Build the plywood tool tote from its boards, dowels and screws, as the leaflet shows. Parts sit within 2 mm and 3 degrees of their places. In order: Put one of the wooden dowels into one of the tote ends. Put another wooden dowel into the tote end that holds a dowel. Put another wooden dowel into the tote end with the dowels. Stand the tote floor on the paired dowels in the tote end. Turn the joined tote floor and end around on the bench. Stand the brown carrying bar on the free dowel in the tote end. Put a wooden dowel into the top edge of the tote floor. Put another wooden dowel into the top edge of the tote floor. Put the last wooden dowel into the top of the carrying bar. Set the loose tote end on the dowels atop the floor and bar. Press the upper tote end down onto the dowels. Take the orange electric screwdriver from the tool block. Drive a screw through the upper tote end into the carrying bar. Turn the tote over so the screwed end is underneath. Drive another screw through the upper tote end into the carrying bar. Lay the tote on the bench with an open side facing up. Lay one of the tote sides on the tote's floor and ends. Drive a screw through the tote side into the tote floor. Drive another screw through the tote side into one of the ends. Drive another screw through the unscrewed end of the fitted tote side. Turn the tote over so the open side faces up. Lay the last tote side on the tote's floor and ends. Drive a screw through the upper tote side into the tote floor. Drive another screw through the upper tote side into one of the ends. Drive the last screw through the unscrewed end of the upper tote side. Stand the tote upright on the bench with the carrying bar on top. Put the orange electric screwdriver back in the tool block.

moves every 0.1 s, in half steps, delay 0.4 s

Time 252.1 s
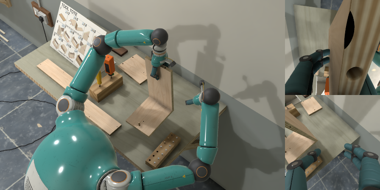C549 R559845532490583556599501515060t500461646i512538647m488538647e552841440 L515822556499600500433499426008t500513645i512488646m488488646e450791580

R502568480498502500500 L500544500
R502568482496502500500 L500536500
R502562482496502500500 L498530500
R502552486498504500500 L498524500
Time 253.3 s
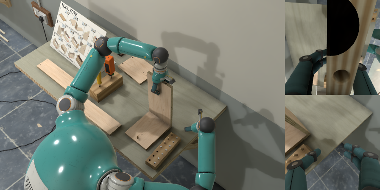C549 R560881523493585552599501510060t500461646i512538647m488538647e550860425 L515845555499600499431499428008t500512645i512487646m488487646e449799587

hold
R500498500
L498500498
hold
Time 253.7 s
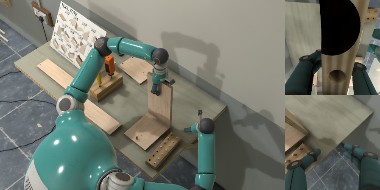C549 R560881522494585552599501510060t500461646i512538647m488538647e550860424 L515845555498600499431498428008t500512645i512487646m488487646e449799587

L500502500
L500504500
hold
hold
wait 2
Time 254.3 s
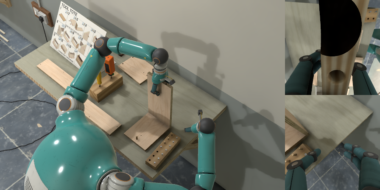C549 R560881522494585552599501510060t500461646i512538647m488538647e550860424 L514845554499600499431499428008t500512645i512487646m488487646e449799587

L500496500
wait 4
L500496500
hold
hold
L500500500t500474485i500519492m500520491
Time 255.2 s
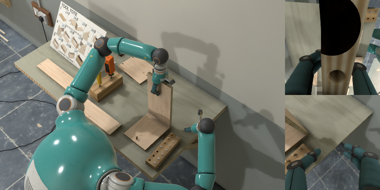C549 R560881522494585552599501510060t500461646i512538647m488538647e550860424 L515845555498600499431498428008t500512645i512487646m488487646e449799587

L498506500t500492497i500506498m500506498
L498508500t500501500i500499500m500499500
Lt500502500i500498500m500498500
L500508500t500503500i500497500m500497500
Lt500504500i500496500m500496500
Lt500514500i500488500m500488500
Lt500521500i500481500m500481500
Lt500526501i500476500m500475500
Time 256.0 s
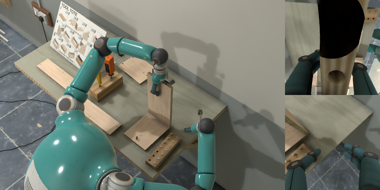C549 R560881522494585552599501510060t500461646i512538647m488538647e550860424 L514846555498600499431498428013t500515645i512484647m488484647e449800588

L500502500t500519500i500481499
Li500488500
hold
Li500498500
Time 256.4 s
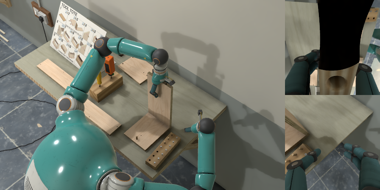C549 R560881522494585552599501510060t500461646i512538647m488538647e550860424 L514846555498600499431498428044t500531645i512470647m488470647e449800588

Lm500499500
L500500500
L500494500
L500482500
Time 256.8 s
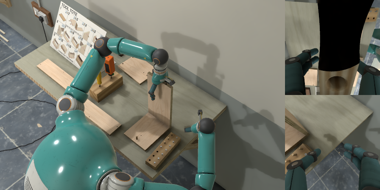C549 R560881522494585552599501510060t500461646i512538647m488538647e550860424 L514846554498600499431498428074t500546645i512455647m488455647e449800588

L500462500
L500444500
L500428498
L500420498500502498500
L500422498500504496500e497468474
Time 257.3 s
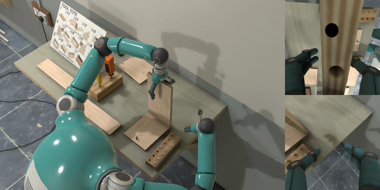C549 R560881522494585552599501510060t500461646i512538647m488538647e550860424 L514842555498600499431498428074t500546645i512455647m488455647e449799587

L500428496498508490500
L502438494496516480500
L502450494493524472500
L504460492491532464500
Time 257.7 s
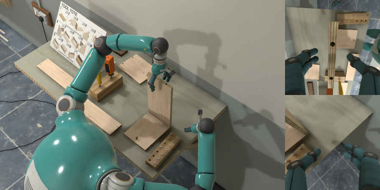C549 R560881522494585552599501510060t500461646i512538647m488538647e550860424 L515826554500600499430499429074t500546645i512455647m488455647e450793582

L504464490491534460500
L502454490491530464500
L498442490493524472500
L496434490496514484500e490480490
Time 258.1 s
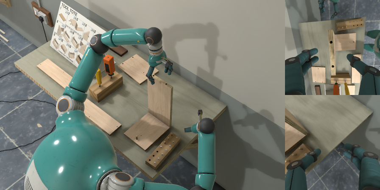C549 R560881522494585552599501510060t500461646i512538647m488538647e551860424 L516814553518598492420511441074t500546645i512455647m488455647e444791584

L494438492500502498500
L494466498502490512500
L496506504506480524500
L500548512509470534500
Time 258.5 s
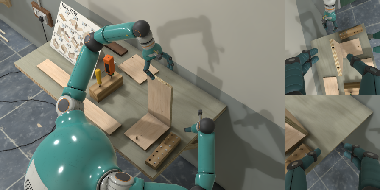C549 R560881522494585552599501510060t500461646i512538647m488538647e551860424 L516803550536592483414525455074t500546645i512455647m488455647e439791587

L502576514509466540500
L502582516509468538500
L502568512509472532500
L502548508506480522500
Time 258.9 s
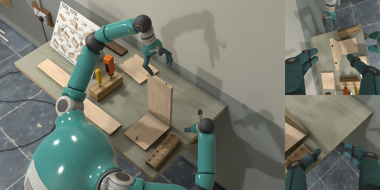C549 R560881522494585552599501510060t500461646i512538647m488538647e550860424 L515802551523597491418514445074t500546645i512455647m488455647e443787581

L500528506504488514500e512502494
Le502498496
L500502500
hold
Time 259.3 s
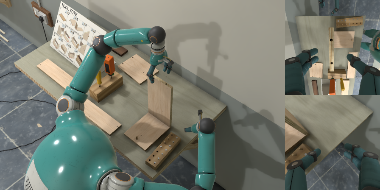C549 R560881522494585552599501510060t500461646i512538647m488538647e550860424 L515817554501600499429500430074t500546645i512455647m488455647e451790579

hold
R500498500 L500498500
R500488500500500498500e500484500 L498488500e506502504
R500472500e498466498 L498474498500500498500e510498506
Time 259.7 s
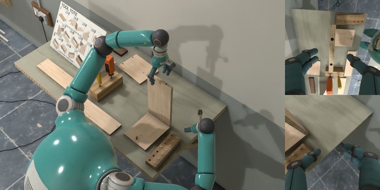C549 R560881522494585552599501510060t500461646i512538647m488538647e550860424 L515819554498600500431499428074t500546645i512455647m488455647e451790578

R500456500e496450496 L498458498e508482502
R500448500500500498500e494442498 L498448498e502462492
R498440500e492436498 L496440498502500500500e496450486
R498444500e490438498 L496444498502500498500e494450486
R500450500502500500500e488442496 L498450498e492452488
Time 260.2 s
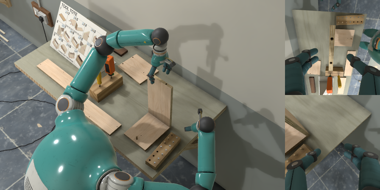C549 R560876522494585552599500510060t500461646i512538647m488538647e550853424 L514814554499600500431499428074t500546645i512455647m488455647e452788578

R500452500e486444496 L500454498e494454486
R498454500e484442498 L500456498e492454484
R498454500500500498500e482440498 L498456498e492454482
R498460500e480444498 L498460500e492458480
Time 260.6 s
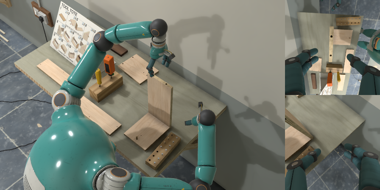C549 R560864522495585553599499510060t500461646i512538647m488538647e548840424 L513802554500600501431501428074t500546645i512455647m488455647e451777575

R500462500e476446501 L500460500e492460476
R500468500500500502500e472446503 L504466502e493462468
R500480502498500502500e468450505 L506478504e493466462
R502500502498500504500e470466507 L508498506498500502500e497480464
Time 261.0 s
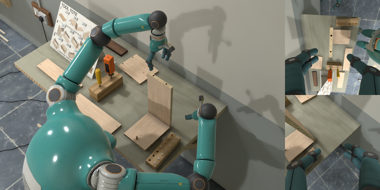C549 R560853522496585553599498510060t500461646i512538647m488538647e544827423 L513792553500600501431501428074t500546645i512455647m488455647e449767571

R502516500498500504500 L510512506498500504500
R500518500 L508514506
hold
hold
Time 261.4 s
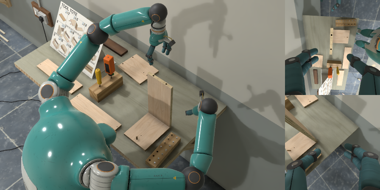C549 R560847522495585553599499510060t500461646i512538647m488538647e538817424 L513785554500600501431500428074t500546645i512455647m488455647e448760563

hold
hold
B498504497
B495509492
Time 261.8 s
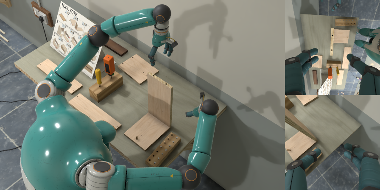C549 R560850522494585552599501510060t500461646i512538647m488538647e537817425 L515788555498600499431498428074t500546645i512455647m488455647e449761563

R498496502 B493515487
B490521484
B488526480
L498500502 B486530476
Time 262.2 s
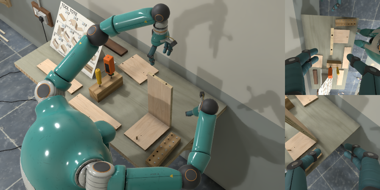C549 R559850522494585552600501510060t500461646i512538647m488538647e535818424 L515787554498600500430498428074t500546645i512455647m488455647e448761564

B485533473
B484535472
B483536471
B483536471
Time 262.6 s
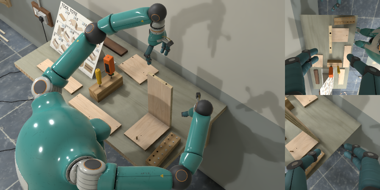C549 R553849520497585552600501504060t500461646i512538647m488538647e523817424 L510787555498600500427499432074t500546645i512455647m488455647e444761568

B484536471
B485534473
B486531475
B487527478
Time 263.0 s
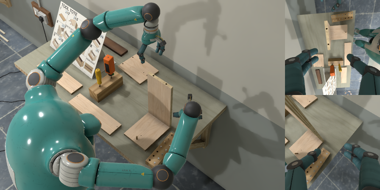C549 R543849519502585552600501496060t500461646i512538647m488538647e505817425 L503787557498600500421499439074t500546645i512455647m488455647e439761576

B489523482
B492518486
B494512490
B497506494
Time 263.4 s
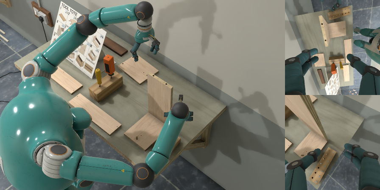C549 R534849518506585552599501488060t500461646i512538647m488538647e489817428 L497787559498600500416499445074t500546645i512455647m488455647e435761583

B498503497
B495506495
B490512489
B484519483
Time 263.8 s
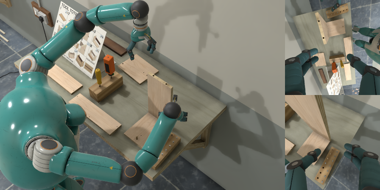C549 R529849518508585552599501484060t500461646i512538647m488538647e482817429 L494787561498600500414499449074t500546645i512455647m488455647e433761586

B479525478
B475530474
B473533471
B471535469
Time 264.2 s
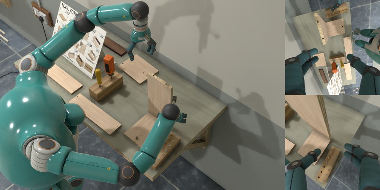C549 R527850516509585552598501482060t500461646i512538647m488538647e475817429 L493787560498600500413498451074t500546645i512455647m488455647e431761587

B470536468
B471536468
B472534469
B474531472
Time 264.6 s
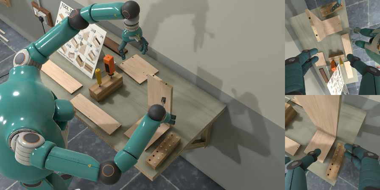C549 R513849515513585551597501474060t500461646i512538647m488538647e454817432 L483787561498600501409499458074t500546645i512455647m488455647e423761593

B477527476
B481523480
B486517484
B491511490
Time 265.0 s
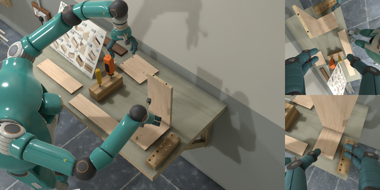C549 R498849514518585549594500465060t500461646i512538647m488538647e432817437 L471787563498600501406499466074t500546645i512455647m488455647e416761600

hold
hold
hold
L496500510502498502500 B500501500
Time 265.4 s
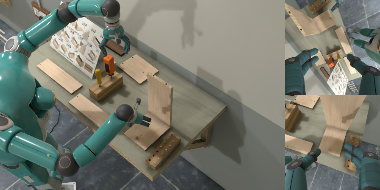C549 R488849514521585548591500460060t500461646i512538647m488538647e420817440 L465787565499600501404499472074t500546645i512455647m488455647e412761604

L487496530506494504500e486484514
L477492558510490508500e473466525
L470490577514486510500e461454531
L462490595518480514500e453450533
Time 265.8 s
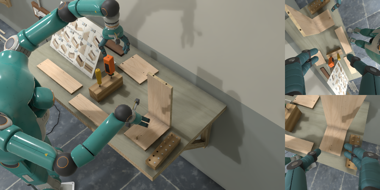C549 R489849514521585548591501459060t500461646i512538647m488538647e420817440 L465787564498600501404498472074t500546645i512455647m488455647e412761605

L456486609522478516500e443444525
L458490613520474516500e446452519
L464492607518470514500e458464513
L480500590512462510500e472484515
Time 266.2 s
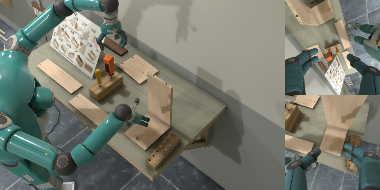C549 R488849514521585548591501459060t500461646i512538647m488538647e420817440 L460786578492599509407496464074t500546645i512455647m488455647e404752611

L496508574504454502500e486496518
L513518558498446494500
L521520546494442490500
L525522539492438488500
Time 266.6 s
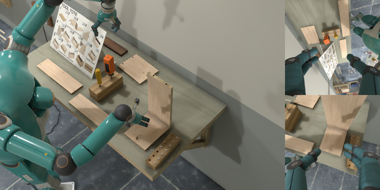C549 R488849514521585548591501459060t500461646i512538647m488538647e420817440 L451783602478596520417493444074t500546645i512455647m488455647e395744615

L525524537492438486500
L525524537492438486500e497520542
L525524539492438486500e493520544
L525524539490438486500e489522548
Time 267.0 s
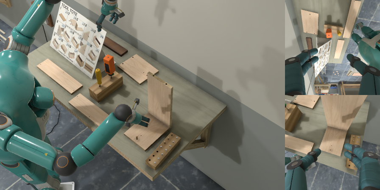C549 R488849514521585548591501459060t500461646i512538647m488538647e420817440 L454787613477597508446494416074t500546645i512455647m488455647e395747621

L525524537490438486500e485520548
L525524537492436486500e479520548
L523526538492436486500e477516546
L523520538490438486500e475520547
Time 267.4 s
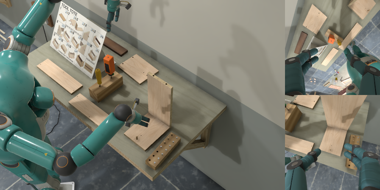C549 R488849514521585548591501459060t500461646i512538647m488538647e420817441 L460792621487599493489491401074t500546645i512455647m488455647e394752630

L523522536490438486500e473518543
L523524536492438486500e473520543
L525526535492438486500e475522541
L525524537490436486500
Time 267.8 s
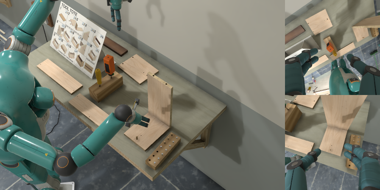C549 R488849514521585548591501459060t500461646i512538647m488538647e420817440 L465797629503599483534483407074t500546645i512455647m488455647e390756640

L523524536490436486500
L523522534492438486500e475514527
L523524534492438486500
L525526535490438488500
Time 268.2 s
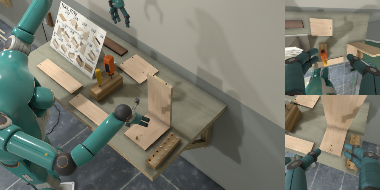C549 R488849514521585548591501459060t500461646i512538647m488538647e420817440 L471803637521596482569472433074t500546645i512455647m488455647e384760649

L525524535490436486500e488516516
L525524535492436486500
L521526536492438488500
L511536540490444492500e502512508
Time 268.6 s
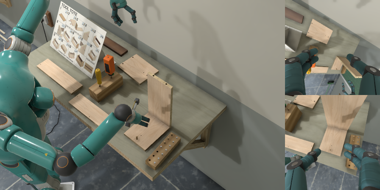C549 R488849514521585548591501459060t500461646i512538647m488538647e420817440 L476808644537592490588461473074t500546645i512455647m488455647e380763654

L497544546490452498500e496520514
L477558558492462506500
L459570567492472512500
L447580571492480516500e485538528
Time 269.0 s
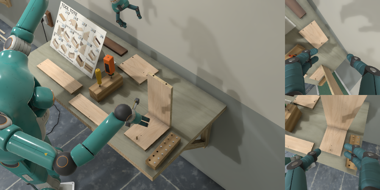C549 R488849514521585548591501459060t500461646i512538647m488538647e420817440 L481814652547588503587453517074t500546645i512455647m488455647e379765656

L442584573492482518500
L440584575490482520500
L440584575490482522500
L442582573492484520500
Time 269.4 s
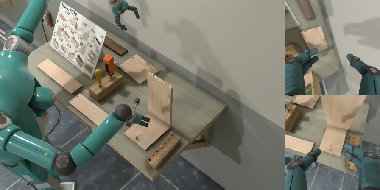C549 R488849514521585548591501459060t500461646i512538647m488538647e420817441 L475827665540591509582460542074t500546645i512455647m488455647e376771661

L442582573492484520500
L440584575490484520500
L442584573490484520500
L443584571492484518500
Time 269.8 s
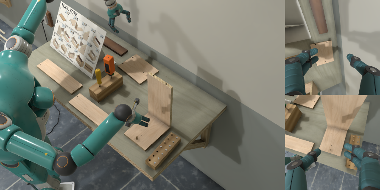C549 R488849514521585548591501459060t500461646i512538647m488538647e420817440 L462845681525597508580475554074t500546645i512455647m488455647e374778664

L449582563494486516500
L459580551494488514500
L473576537496492510500
L486566518498496506500
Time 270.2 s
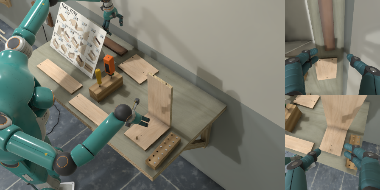C549 R488849514521585548591501459060t500461646i512538647m488538647e420817440 L449863697510599503575490565074t500546645i512455647m488455647e378786666

L494554506
L500536502
L500522502
hold
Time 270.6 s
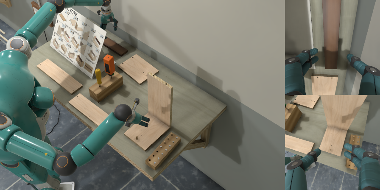C549 R488849514521585548591501459060t500461646i512538647m488538647e420817440 L441880707500600500571500571074t500546645i512455647m488455647e384797665

hold
L500500500
hold
hold
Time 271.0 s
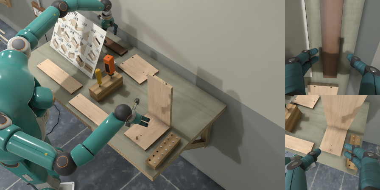C549 R488849514521585548591501459060t500461646i512538647m488538647e420817440 L440887708500600500571500571074t500546645i512455647m488455647e385801665

hold
hold
hold
L502498498
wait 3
L496502502
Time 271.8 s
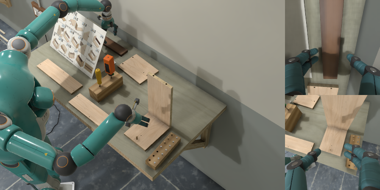C549 R488849514521585548591501459060t500461646i512538647m488538647e420817440 L440887707500600500571500571074t500546645i512455647m488455647e385801665

L492502502500498500500
L486502504
L484504506500498500500
L484514508500498498500
L488522506
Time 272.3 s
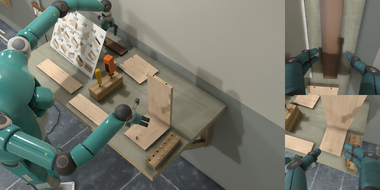C549 R488849514521585548591501459060t500461646i512538647m488538647e420817440 L439887708500600500570500571074t500546645i512455647m488455647e385800665

L494528504500498500500
L498534502
L500532500
L500528500
